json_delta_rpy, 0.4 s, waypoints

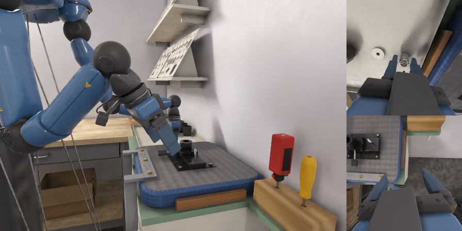R 482 -265 220, 47 23 -85, 44 -90 0, 94. L 527 321 36, 0 0 -100, 23 -97 0, 37. Base. Camera 491 -733 368, 3 98 -17, 100 -3 1

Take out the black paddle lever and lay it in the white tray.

{"right": {"position": {"x": -0.1, "y": -0.3, "z": 0.0}}, "left": {"position": {"x": -0.4, "y": -1.2, "z": 19.4}}, "base": {"forward": -0.1, "left": 0.1, "turn_left": 0.0}}
